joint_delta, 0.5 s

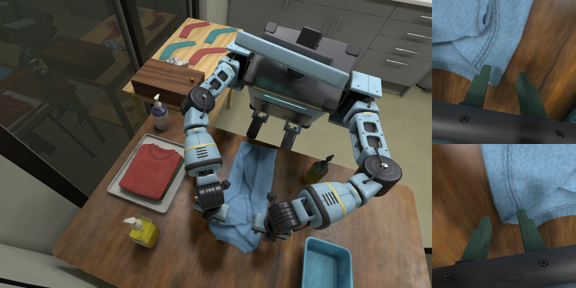R joints 134 7 -119 53 118 -74 -144, 658 -81 61, 0 6 -100, -6 100 6, 36. L joints 129 18 -101 67 101 -81 -121, 632 103 74, 0 -6 -100, -18 98 -6, 36. Torso joints 304. Base. Camera 874 3 871, -53 -22 -82, -43 90 4

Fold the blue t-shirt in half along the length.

R485490502473497499487500 L474443499370500501358500 T502 B500500500
